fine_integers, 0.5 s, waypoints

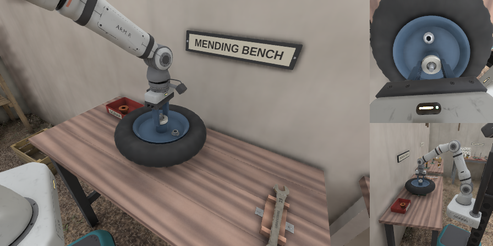R 556 58 144, 1 -1 -100, -89 -45 0, 48. Base. Camera 302 -420 507, 50 65 -58, 81 -58 4
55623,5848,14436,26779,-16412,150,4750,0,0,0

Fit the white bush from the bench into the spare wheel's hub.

55583,5942,12232,26765,-16431,63,3756,-10,1,-1
